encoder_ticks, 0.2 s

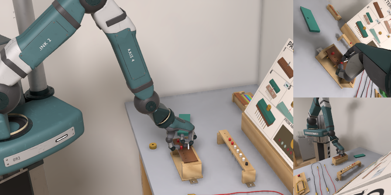R joints -67 44 120 -22 -3, 247 474 60, 3 -1 -100, 35 94 0, 4, tips 18 33 107, 18 59 107, 7 45 63. Torso joints 751. Base. Camera 1064 -379 837, -67 59 -44, 68 73 -6
1286,2554,3413,1803,2015,4,18,33,107,18,59,107,7,45,63,751,0,0,2048

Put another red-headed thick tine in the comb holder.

1286,2542,3416,1813,2015,4,18,33,107,18,60,107,7,45,64,751,0,0,2048
